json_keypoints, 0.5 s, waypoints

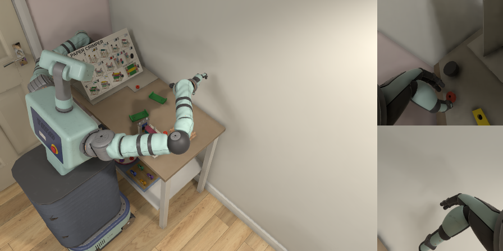R 647 -238 313, 47 7 -88, 87 13 48, 81, tips 13 -10 103, 18 89 104, 3 90 105. L 588 573 45, 0 0 -100, -94 -33 0, 31, tips 13 -18 105, 20 -61 105, 5 -61 105. Base. Camera -255 -891 1363, 50 38 -78, 69 -72 9
{"right": {"points": [590.6, -246.1, 418.6, 603.8, -244.5, 289.2, 691.1, -231.2, 337.3], "thumb": [12.6, -10.4, 103.3], "index": [17.8, 89.0, 104.3], "middle": [3.4, 89.6, 105.3]}, "left": {"points": [587.6, 573.0, 165.1, 563.8, 565.0, 45.0, 611.9, 581.8, 45.1], "thumb": [13.1, -17.6, 104.9], "index": [19.7, -61.5, 105.3], "middle": [5.2, -60.8, 105.5]}, "base": [0.0, 0.0, 0.000]}

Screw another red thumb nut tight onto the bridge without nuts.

{"right": {"points": [590.7, -247.1, 418.5, 603.8, -244.9, 289.1, 691.2, -231.8, 337.3]}, "left": {"points": [588.0, 573.5, 140.3, 564.2, 565.7, 20.2, 612.8, 582.1, 20.4], "thumb": [13.6, -17.7, 104.0], "index": [19.7, -61.5, 105.2], "middle": [5.1, -60.8, 105.5]}, "base": [0.0, 0.2, 0.001]}
